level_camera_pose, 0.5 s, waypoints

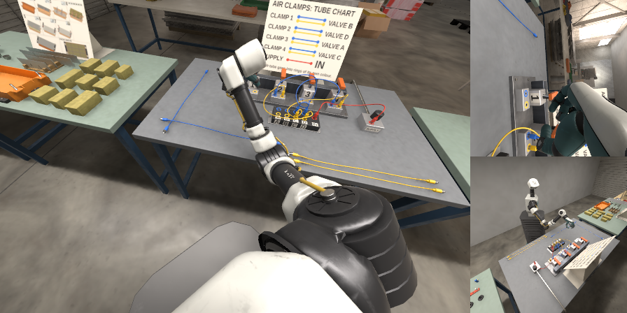R 100 343 621, 52 78 35, -46 -10 88, 13, tips 18 27 106, 17 67 108, 7 44 74, -10 40 66, -21 39 59. Base. Camera 503, 5 82 58, 100 -6 0
R525586405552578535454490588013t500500500i500500500m500500500r500500500l500500500 B500500500

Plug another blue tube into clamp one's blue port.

R489600399512597522476482595013
